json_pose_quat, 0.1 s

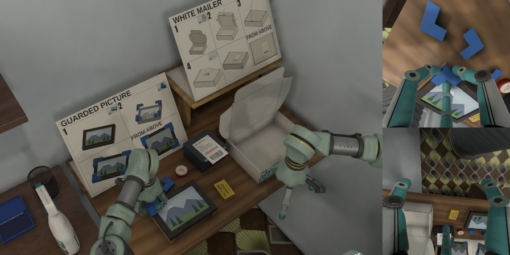R 473 -95 1042, 0 0 -100, 0 100 0, 142, tips 0 -82 147, 71 41 147, -71 41 147. L 599 310 914, 0 0 -100, 99 13 0, 30, tips 0 23 146, 19 -10 147, -21 -12 146. Base. Camera -89 325 2056, 65 -15 -75, -23 -97 0
{"right": {"position": [0.473, -0.095, 1.042], "rotation": [0.001, 0.000, -1.000, 0.001], "gripper": 0.142, "thumb": [0.000, -0.082, 0.147], "index": [0.071, 0.041, 0.147], "middle": [-0.071, 0.041, 0.147]}, "left": {"position": [0.599, 0.310, 0.914], "rotation": [0.001, -0.661, -0.750, -0.002], "gripper": 0.030, "thumb": [0.000, 0.023, 0.146], "index": [0.019, -0.010, 0.147], "middle": [-0.021, -0.012, 0.146]}, "base": [0.000, 0.000, 0.000]}

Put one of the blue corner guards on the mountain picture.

{"right": {"rotation": [0.000, 0.000, -1.000, 0.000]}, "left": {"position": [0.599, 0.310, 0.915], "gripper": 0.038, "thumb": [0.000, 0.026, 0.147], "index": [0.024, -0.013, 0.147], "middle": [-0.024, -0.013, 0.147]}}
